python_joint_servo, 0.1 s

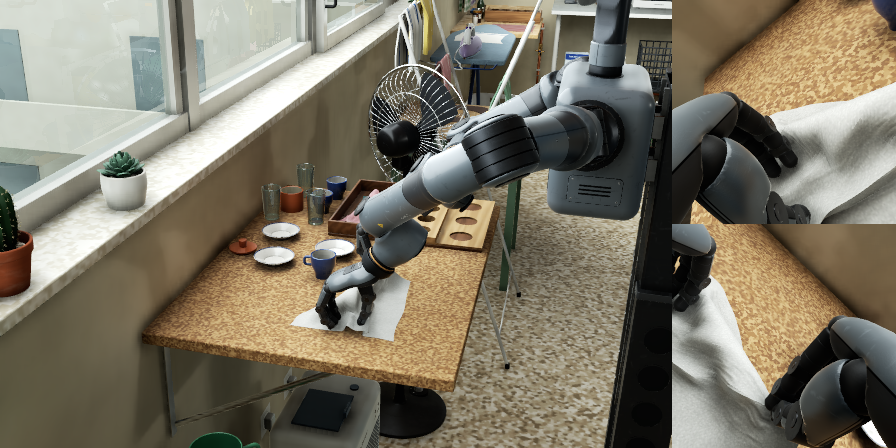R joints 55 20 -79 109 20 -87 87, 459 133 62, 0 2 -100, 98 19 0, 0, tips 15 41 121, 23 47 124, 6 50 125, -13 48 121. L joints 75 92 -104 120 -144 36 -97, 476 289 16, 3 -3 -100, -100 -6 -3, 33, tips 16 -17 123, 25 -66 125, 6 -68 124, -15 -70 121. Torso joints 736. Base. Camera 89 1618 794, 27 -88 -39, -96 -29 0
right.servo_j([0.968, 0.354, -1.379, 1.906, 0.342, -1.525, 1.525])
right.gripper.move(0.000)
right.move_thumb(0.015, 0.041, 0.121)
right.move_index(0.023, 0.047, 0.124)
right.move_middle(0.006, 0.050, 0.125)
right.move_ring(-0.013, 0.048, 0.121)
left.servo_j([1.307, 1.601, -1.812, 2.100, -2.509, 0.633, -1.694])
left.gripper.move(0.033)
left.move_thumb(0.016, -0.017, 0.123)
left.move_index(0.025, -0.066, 0.125)
left.move_middle(0.006, -0.068, 0.124)
left.move_ring(-0.015, -0.070, 0.121)
torso.move(0.736)
base.move(0.000, 0.000, 0.000)

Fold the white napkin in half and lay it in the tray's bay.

right.servo_j([0.968, 0.353, -1.379, 1.905, 0.342, -1.526, 1.525])
right.move_thumb(0.021, 0.065, 0.109)
right.move_index(0.023, 0.029, 0.115)
right.move_middle(0.006, 0.039, 0.119)
left.servo_j([1.297, 1.599, -1.811, 2.103, -2.529, 0.634, -1.676])
left.gripper.move(0.056)
left.move_thumb(0.015, -0.003, 0.122)
left.move_index(0.026, -0.076, 0.125)
left.move_middle(0.006, -0.077, 0.125)
left.move_ring(-0.015, -0.077, 0.121)
